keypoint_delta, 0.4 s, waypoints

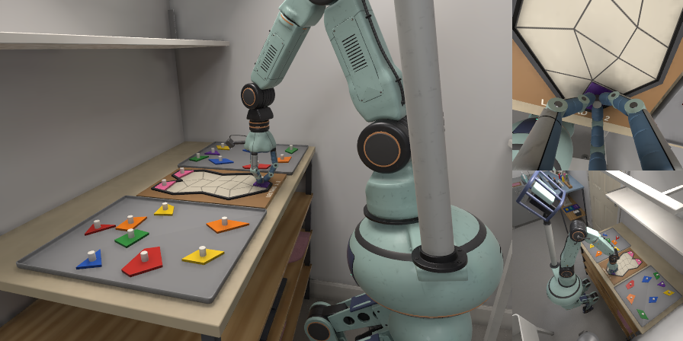R 3 368 1004, 1 100 2, 46 -2 89, 8, tips 0 -12 146, 10 5 146, -11 6 146. Base. Camera 404, -1 33 95, 100 4 0

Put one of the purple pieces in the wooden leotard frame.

R500497501496500492504500506t500495500i504502500m496502500 B500500500
